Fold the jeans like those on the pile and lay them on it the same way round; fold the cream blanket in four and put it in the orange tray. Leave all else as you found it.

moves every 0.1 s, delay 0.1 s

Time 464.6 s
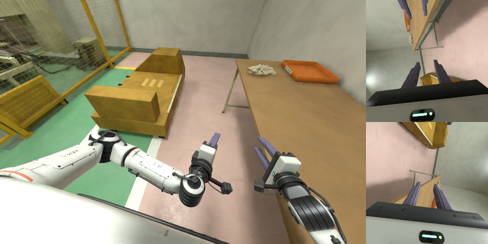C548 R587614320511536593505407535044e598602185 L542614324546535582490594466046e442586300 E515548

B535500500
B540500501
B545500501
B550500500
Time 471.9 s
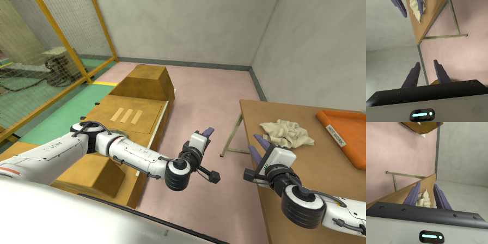C548 R577606318519547586525413542044e632553239 L533608329549545575479589460046e427575304 E515548

R477490498495509509500e481501534 L480490509496505505500
R477493499494509509500e479502533 L480491510496505505500
R477496500494510510500e479505530 L479492510495505505500
R476499500494510510500 L479492510495505505500
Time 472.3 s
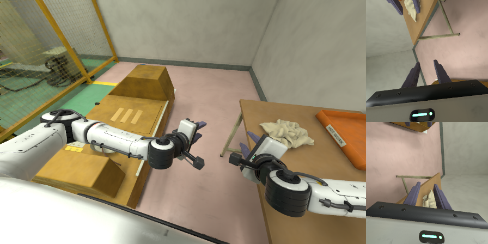C548 R566602318523557579544421544044e623554253 L524604333551553568470585456046e415565305 E515548

R477501501494510510500 L480493509495505505500
R477502502494509510500 L480493509496505505500e476473495
R477502502494509510497 L480493510496505505500
R476502501495510510500 L479494510495505505500
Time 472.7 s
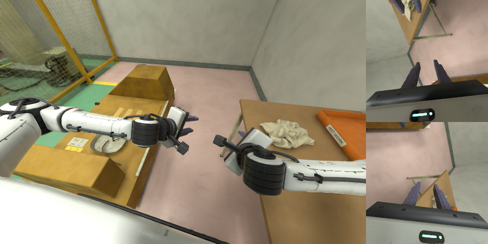C548 R556603318524567570561434543044e613558263 L515601337551561560460579453046e404554303 E515548

R476503501495510509500 L479495509495505505503
R476502501494509509500 L479494509495505505500
R476502501494509510500e479500515 L479495509495505505500
R475502501494509510500e481493516 L479495510495505505500
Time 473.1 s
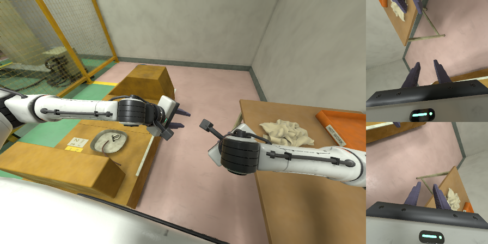C548 R545604318523577560576447538041e603561270 L506599341551570551451572451046e396545299 E515548

R475502502494509510500e481490515 L479496509495505505500
R476502502494510510500e483490513 L479496509496505505500
R476502502495509510500e484490511 L479497509496505506500
R477502501495508509500e487491509 L481498508495505505500
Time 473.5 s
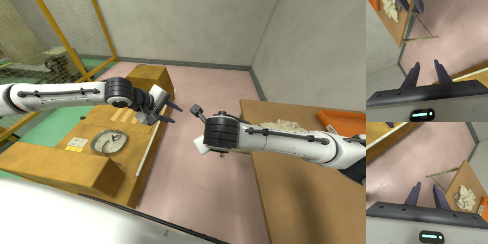C548 R535605319519585550588462530041e595556276 L496596345549576542442565451049e391540295 E515548

R480502501495507508500e488490508 L483498508496504504500
R484501502496506507500e491495505 L486498506497503503500
R489501501498504505500e493499503 L491498504498502502500
R494501500499502503500e497501501 L496499502
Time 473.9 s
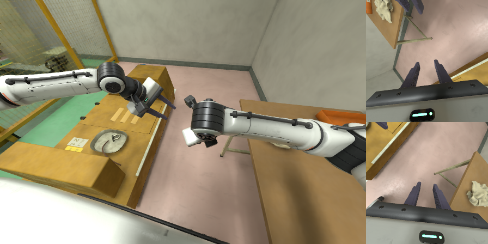C548 R527605320515590542594474522041e590554278 L490596348547581535435558451049e390539293 E515548

Re499502500
hold
hold
L500500500
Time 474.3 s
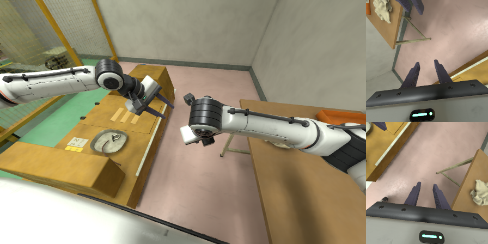C548 R526605320514590542595476521041e590554278 L489595349546582535435558451049e390538293 E515548

B508500500
B522500500
B537500500
B548500499
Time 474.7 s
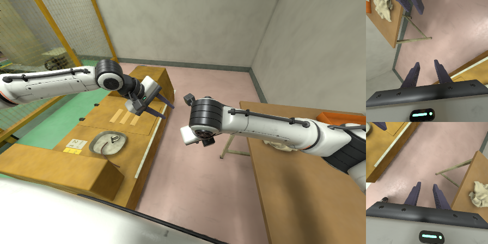C548 R526605320514590542595476521041e590555277 L489595349546581535435558451049e389538292 E515548

B555500499
B557500499
B554500500
B547500500
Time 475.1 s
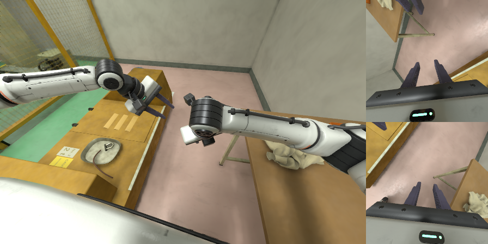C548 R526605320513590541595476522041e590554278 L489595349546582535435558451049e390538293 E515548

B536500500
B522500499
B507500498
B500500491
